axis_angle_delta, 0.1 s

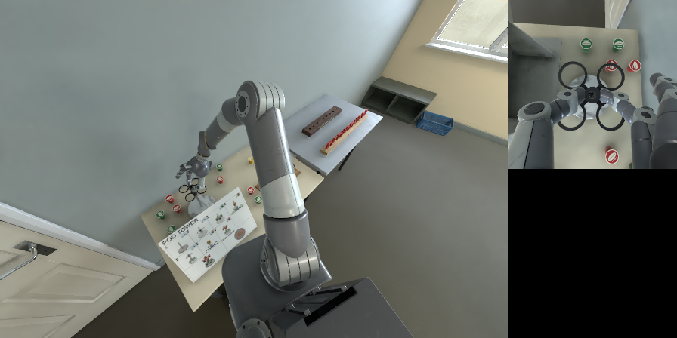R 575 220 1075, -13 53 -84, 95 30 4, 18, tips 0 -22 175, 30 94 177, 0 19 177, -30 94 177. Base. Camera 9 126 1818, 57 -26 -78, -41 -91 0

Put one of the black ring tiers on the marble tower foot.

position: 0.1 0.0 -3.6; rotation: -0.04 -0.86 -0.50 0.2; gripper: 0.3; thumb: 0.0 1.6 -0.6; index: 0.0 0.1 0.0; middle: 0.0 -2.2 -0.9; ring: 0.0 0.0 0.0
base: 0.0 0.0 0.0
